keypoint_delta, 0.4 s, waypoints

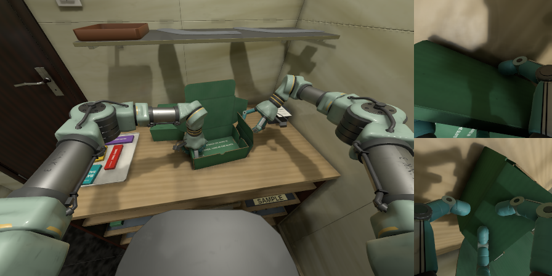R 189 414 499, -59 79 -17, -76 -61 -22, 40, tips 0 -28 133, 24 14 132, -24 14 132. L -59 515 431, -6 100 3, -95 -7 31, 48, tips 0 32 136, 27 -16 132, -27 -16 132. Base. Head 0 43. Camera 518, 0 68 73, 100 0 0

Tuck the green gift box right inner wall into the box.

R453512487513508504503507501t500499499i501501501m500500500 L501518500476497506516504493t500499500i512486508m485497506 B500500500
